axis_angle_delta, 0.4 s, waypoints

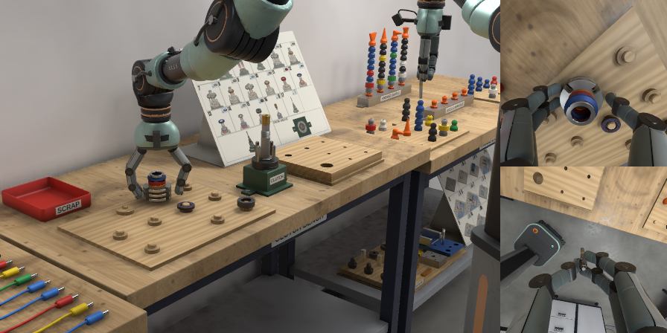R 547 -187 234, 1 -1 -100, 77 -64 1, 0, tips 0 -8 145, 12 8 147, -12 0 145. L 519 434 34, 0 0 -100, -21 -98 0, 65, tips 0 41 145, 12 -41 147, -12 -40 146. Base. Camera -861 702 567, 90 -30 -33, -32 -95 1

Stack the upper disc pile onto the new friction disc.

right position: 0.0 0.0 0.0; rotation: 0.41 0.83 0.38 0.7; thumb: 0.0 0.7 -0.3; index: 0.0 -0.9 -0.4; middle: 0.0 -0.2 -0.1
left position: 0.1 0.1 -0.6; rotation: -0.45 -0.45 0.77 0.5; gripper: 6.5; thumb: 0.0 0.1 0.0; index: 0.0 0.0 0.0; middle: 0.0 0.0 0.0
base: 0.0 0.0 0.0
